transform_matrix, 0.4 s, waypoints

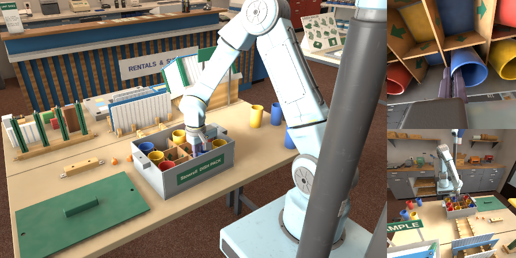R 456 110 94, -1 0 -100, 7 -100 0, 4. Base. Camera -241 535 661, 75 -44 -50, -53 -85 -3
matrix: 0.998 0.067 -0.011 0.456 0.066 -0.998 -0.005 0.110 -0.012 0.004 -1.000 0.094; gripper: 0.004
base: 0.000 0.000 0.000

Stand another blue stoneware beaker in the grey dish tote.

matrix: 0.998 0.066 -0.011 0.455 0.066 -0.998 -0.006 0.109 -0.011 0.005 -1.000 0.091; gripper: 0.000
